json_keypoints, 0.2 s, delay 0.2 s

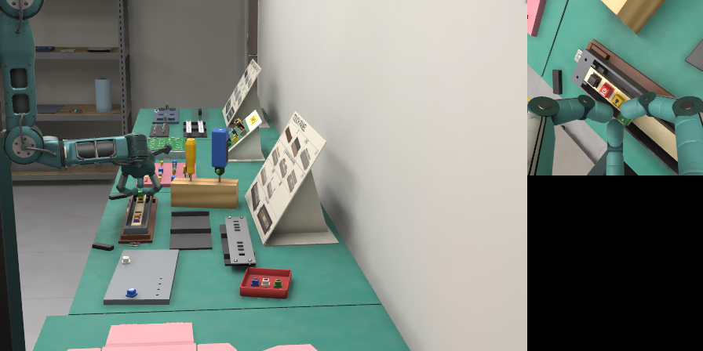R 206 310 63, -20 45 -87, 36 -79 -50, 12, tips 0 -12 133, 14 8 137, -14 8 137. Base. Camera 1130 -1434 638, -30 92 -26, 95 31 1
{"arm": {"points": [230.3, 255.7, 167.2, 200.1, 323.0, 71.2, 211.8, 297.5, 55.1], "thumb": [0.0, -11.7, 133.3], "index": [13.8, 8.0, 136.7], "middle": [-13.6, 7.9, 136.7]}, "base": [0.0, 0.0, 0.000]}

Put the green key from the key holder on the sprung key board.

{"arm": {"points": [231.1, 254.8, 159.6, 201.7, 317.3, 61.0, 209.0, 301.6, 50.9], "thumb": [0.0, -11.9, 133.1], "index": [6.7, 3.9, 131.1], "middle": [-6.6, 3.9, 131.0]}, "base": [0.1, 0.0, 0.000]}
